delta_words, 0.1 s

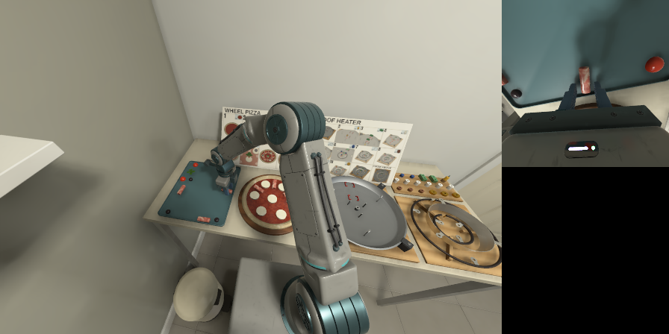R -105 647 469, 1 100 -1, 31 1 95, 33. Base. Head 8 46. Camera 673, 0 72 69, 100 0 0

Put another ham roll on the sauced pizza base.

R down 8 away 1 tipaway 0 B500500500
